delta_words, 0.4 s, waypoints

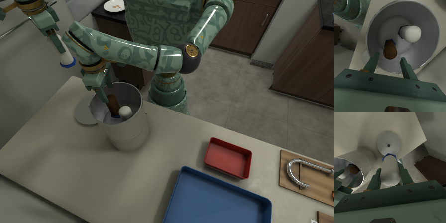R -385 381 509, -1 100 0, -68 -1 73, 45. L -217 480 380, 1 100 -1, -9 -1 -100, 58. Base. Camera 773, 0 85 53, 100 0 0

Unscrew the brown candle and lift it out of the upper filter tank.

R up 1 close 10 L right 1 down 66 tipaway 0
